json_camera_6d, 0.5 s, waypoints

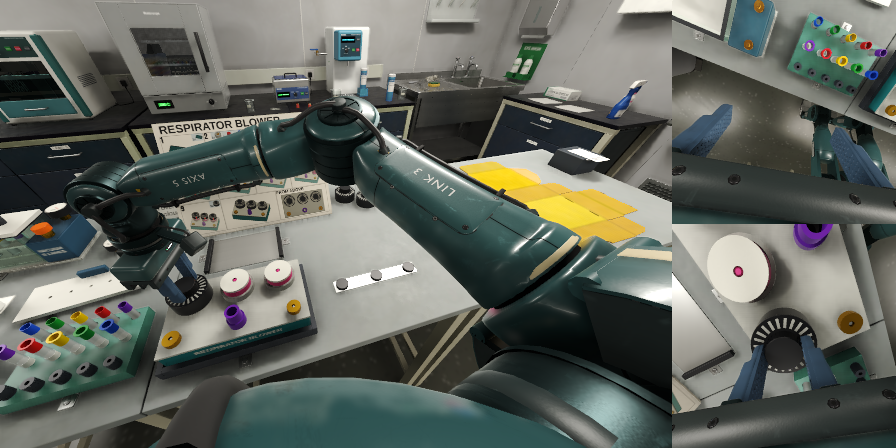R -287 116 422, -1 75 66, 3 66 -75, 38. L -531 131 169, 0 75 66, 90 -29 33, 110. Base. Head -26 41. Camera 475, 0 -75 -66
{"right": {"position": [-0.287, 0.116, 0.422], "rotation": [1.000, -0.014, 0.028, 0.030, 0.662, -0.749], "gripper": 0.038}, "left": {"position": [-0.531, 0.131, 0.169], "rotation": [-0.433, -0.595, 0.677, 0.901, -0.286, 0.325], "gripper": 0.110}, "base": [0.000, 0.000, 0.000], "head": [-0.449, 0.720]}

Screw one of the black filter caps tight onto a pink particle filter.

{"right": {"position": [-0.287, 0.116, 0.422], "rotation": [0.482, 0.586, -0.652, -0.876, 0.310, -0.368], "gripper": 0.031}, "left": {"position": [-0.531, 0.130, 0.169], "rotation": [-0.433, -0.595, 0.677, 0.901, -0.286, 0.325], "gripper": 0.110}, "base": [0.000, 0.000, 0.000], "head": [-0.436, 0.718]}
